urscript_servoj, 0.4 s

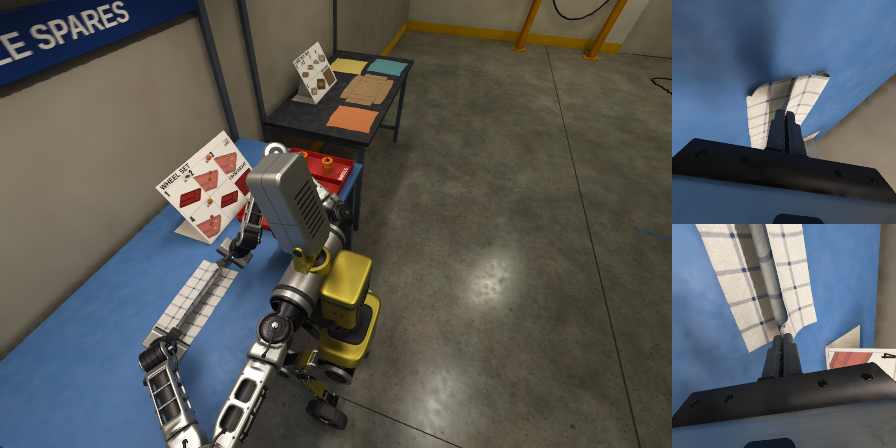R joints 128 10 -120 124 -110 59 28, 407 7 62, 59 12 -80, 80 2 59, 2. L joints 98 97 -96 128 -82 52 113, 394 296 61, 49 -43 -76, 84 2 54, 2. Torso joints 312. Base. Camera -219 475 1005, 25 -63 -74, -93 -37 0
servoj([2.2344, 0.1756, -2.0905, 2.1616, -1.9159, 1.0236, 0.4805]) # right
rq_move(250) # right
servoj([1.7046, 1.6846, -1.6818, 2.2391, -1.4359, 0.8997, 1.9699]) # left
rq_move(251) # left
set_torso([0.312])
set_base([0.000, 0.000, 0.0000])

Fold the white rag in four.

servoj([2.1932, 0.1302, -2.1166, 2.2179, -2.0331, 1.0718, 0.6210]) # right
rq_move(246) # right
servoj([1.7412, 1.7384, -1.7954, 2.2898, -1.5012, 0.8469, 1.9611]) # left
rq_move(247) # left
